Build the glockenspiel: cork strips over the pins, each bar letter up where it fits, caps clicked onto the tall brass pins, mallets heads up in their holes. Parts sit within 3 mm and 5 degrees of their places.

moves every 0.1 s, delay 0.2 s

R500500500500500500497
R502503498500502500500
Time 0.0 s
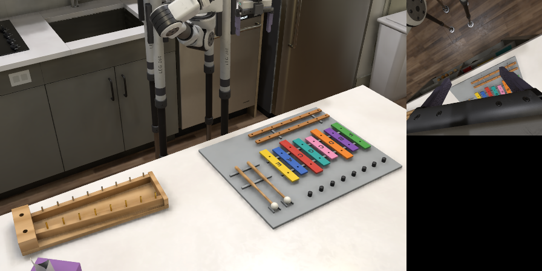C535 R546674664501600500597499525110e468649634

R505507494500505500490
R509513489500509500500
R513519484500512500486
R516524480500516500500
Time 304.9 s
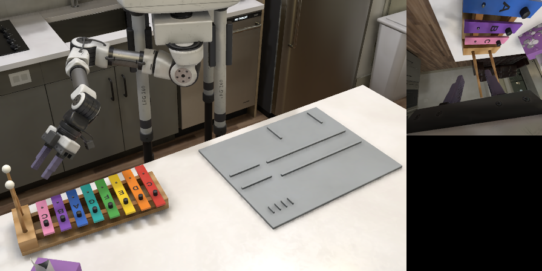C535 R383711512445562444570499429055e394677632

R510479511
R507485508
R505491506
R503495503
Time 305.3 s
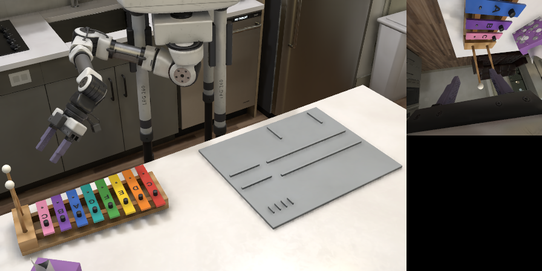C535 R387701518445562444570499429067e396670637

R501498501
R500499500500500500503
hold
hold
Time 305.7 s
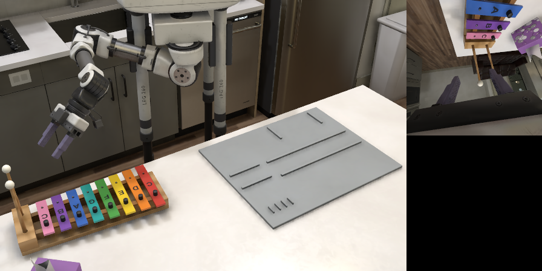C535 R388699519445562444570499429067e397668638

hold
hold
hold
hold
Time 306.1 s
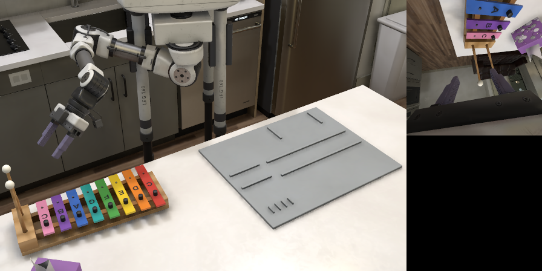C535 R388699519445562444570499429070e397668638

hold
hold
hold
hold
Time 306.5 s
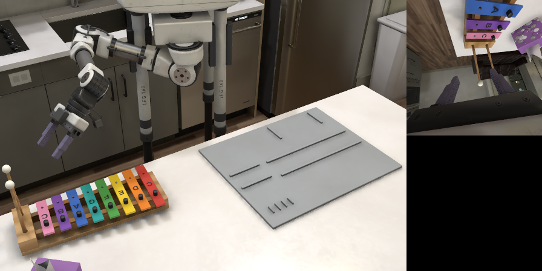C535 R388699519445562444570499429070e397668638

hold
hold
hold
hold
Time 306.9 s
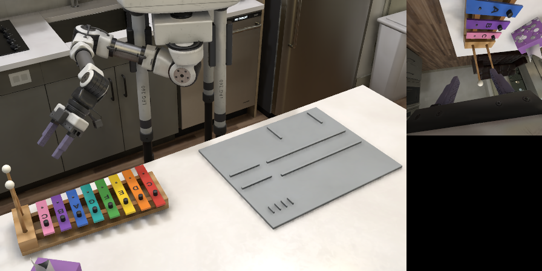C535 R388699519445562444570499429070e397668638

done
